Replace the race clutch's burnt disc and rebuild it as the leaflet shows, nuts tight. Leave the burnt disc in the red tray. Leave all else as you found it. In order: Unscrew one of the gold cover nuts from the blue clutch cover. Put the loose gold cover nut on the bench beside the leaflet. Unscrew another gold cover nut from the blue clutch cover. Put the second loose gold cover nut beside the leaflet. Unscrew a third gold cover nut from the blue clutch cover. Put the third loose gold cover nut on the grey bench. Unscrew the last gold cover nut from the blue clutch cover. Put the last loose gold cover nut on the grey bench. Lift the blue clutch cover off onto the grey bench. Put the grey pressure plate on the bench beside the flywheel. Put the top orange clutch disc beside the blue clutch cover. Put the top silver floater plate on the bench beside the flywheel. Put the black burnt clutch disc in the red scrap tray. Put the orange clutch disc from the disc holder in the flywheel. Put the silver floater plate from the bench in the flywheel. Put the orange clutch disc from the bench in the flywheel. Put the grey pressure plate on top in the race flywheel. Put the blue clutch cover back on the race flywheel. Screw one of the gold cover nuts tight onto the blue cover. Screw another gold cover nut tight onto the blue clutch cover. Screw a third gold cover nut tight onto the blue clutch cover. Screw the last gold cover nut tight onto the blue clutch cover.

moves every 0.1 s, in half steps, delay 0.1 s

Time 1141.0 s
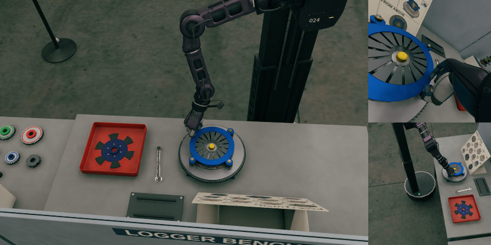C555 R489806452500600500444500417008t515524590i515554592m506537562r491534555l482533550e492702500

Ri500501500
R511498511
R521500528
R514500542t500499500
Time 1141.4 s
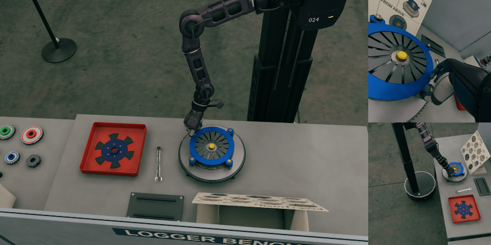C555 R490805453500600500444500417008t515525591i515555592m506537562r491534555l482533550e491701500

R486500544
R464498522
R456500495i500496499
R479500472i500494499
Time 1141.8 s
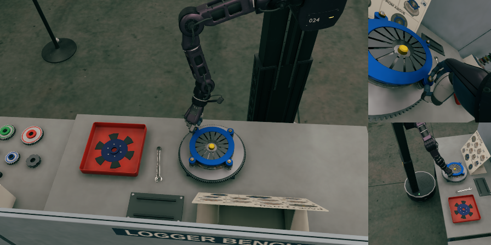C555 R487805458500600500445500417010t515524591i515557592m506537562r491534555l482533550e491699501

R516500458
R542498476i500499500
R549498505i500501500
R524498529t503503499
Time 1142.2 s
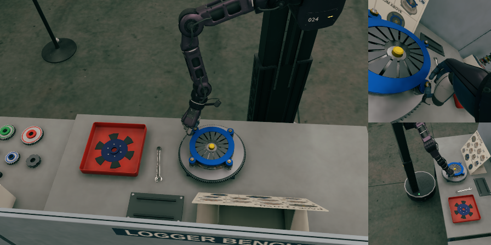C555 R488806454500600500444500417011t512522591i515553592m506537562r491534555l482533550e491701500

R488500541
R462500523
R450500497
R469502480
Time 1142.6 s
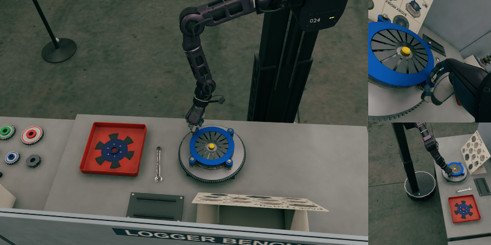C555 R490805457500600500445500416011t515524590i516558593m506537562r491534555l482533550e491700500

R512500463i500498499
R534498477i500499500
R526496501
R507498512
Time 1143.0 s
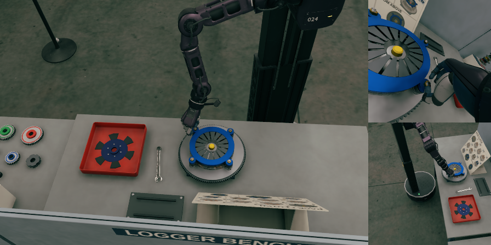C555 R487806455500600500444500417010t512523591i515554591m506537562r491534555l482533550e491701500

R499500513
hold
hold
Ri500501500
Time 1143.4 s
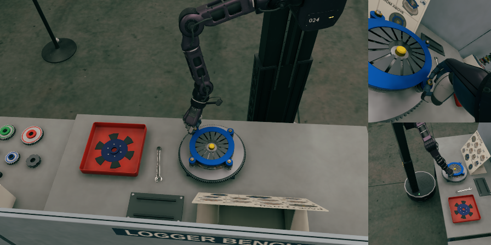C555 R488806456500600500444500417009t515524590i515554592m506537562r491534555l482533550e491700501

R506500500
R520500501
R528500507
R507500519
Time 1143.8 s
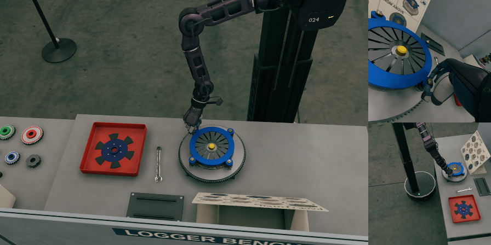C555 R489806456500600500444500417009t515525590i515555592m506537562r491534555l482533550e491700501

R478500526i500498499
R459500509i500496499
R462500484i500494499
R497500463i500496499
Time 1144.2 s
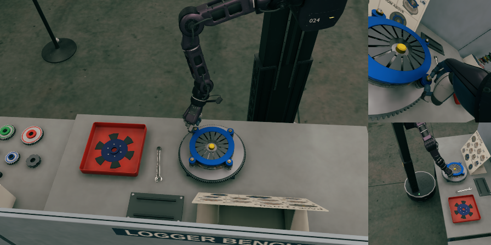C555 R486806458500600500444500417009t515524590i515555591m506537562r491534555l482533550e491700501

R532500465i500499500
R548498492i500501500
R543498518
R507500536t502501500
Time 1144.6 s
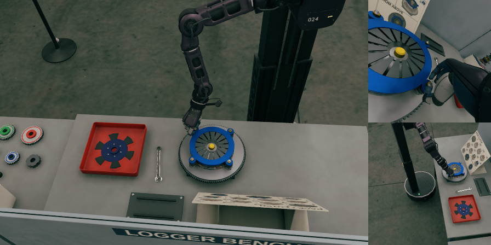C555 R490805455500600500444500417009t514524590i515554591m506537562r491534555l482533550e491701501

R472500534
R454500509
R448500487
R474500476
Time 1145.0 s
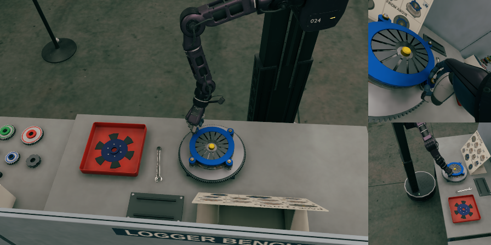C555 R490806456501600500445500416009t515524590i517554591m506537562r491534555l482533550e491700501

R523498470i499500500
R548498491t500501500
R548498514
R511500534
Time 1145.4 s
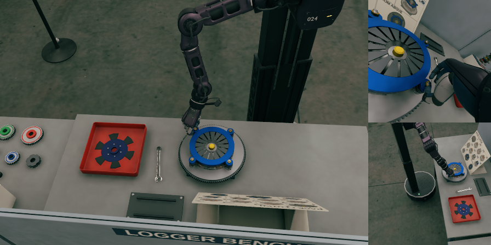C555 R490806455500600500444500417009t514524591i515555591m506537562r491534555l482533550e491701501

R473500536
R453500511
R451500489
R492500467i500497500
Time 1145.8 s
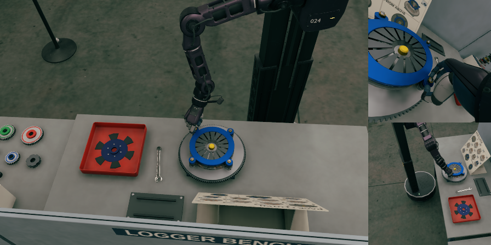C555 R486806457500600500445500417010t514524591i514556592m506537562r491534555l482533550e491700501

R532498465i500499500
R552498491
R548498518t505501500
R511500534t505502500
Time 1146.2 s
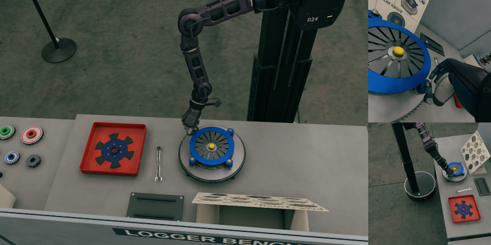C555 R490806455500600500444500417010t513524591i515554592m506537562r491534555l482533550e491701501

R472500534t501501500
R452500509
R450500487t499500500
R486500473
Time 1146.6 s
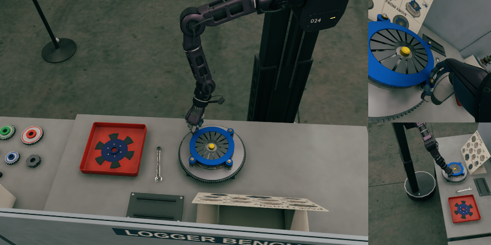C555 R489805457500600500445500416009t515525591i515556592m506537562r491534555l482533550e491700501

R529498468
R550498492
R546498515t504501499
R508500533
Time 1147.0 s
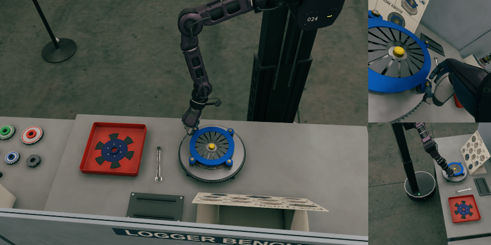C555 R489805455500600500444500417010t512523591i515554592m506537562r491534555l482533550e491701501

R472500534t501500500
R455500511
R451502489
R474500476
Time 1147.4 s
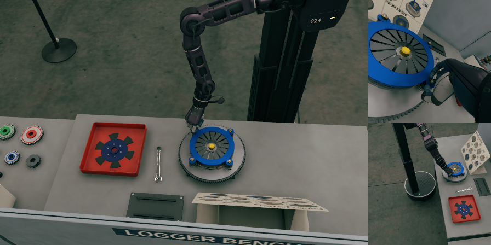C555 R489805456500600500445500416009t515524591i516554591m506537562r491534555l482533550e491700501

R517500472e504512488
R528498489
R518498508t501502499
R505500513t501502499
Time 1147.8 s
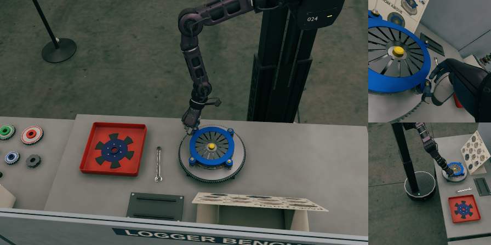C555 R488806455500600500444500417010t513523591i515554591m506537562r491534555l482533550e491701500

R500500511
hold
hold
hold
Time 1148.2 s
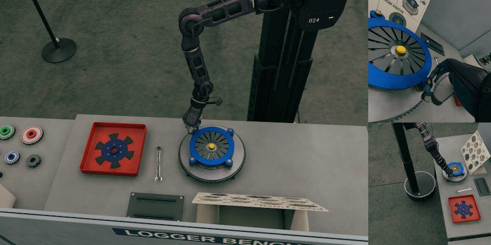C555 R488806456500600500444500417008t514525590i515554591m506537562r491534555l482533550e491700500

R504496499
R504492499
R502486499
R502480499
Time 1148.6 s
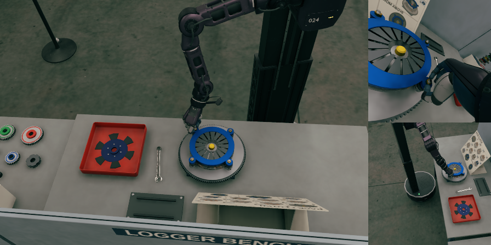C555 R488805456500600500444500417008t514525590i515554591m506537562r491534555l482533550e491700500

R502472499
R503468501
R503476501
hold
